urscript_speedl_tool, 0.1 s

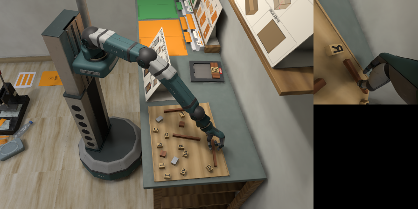R 311 1122 627, -2 89 -45, 100 0 -4, 13, tips 15 27 124, 15 66 126, 7 43 75. Base. Camera 1172, 0 77 63, 100 0 0

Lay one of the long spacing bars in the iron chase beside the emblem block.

speedl(in_tool([0.004, 0.000, 0.033, 0.00, 0.00, 0.00]), a=5)
rq_move(221)
set_thumb([0.000, 0.000, 0.000])
set_index([0.000, 0.000, 0.000])
set_middle([0.000, 0.000, 0.000])
set_base([0.000, 0.000, 0.00])
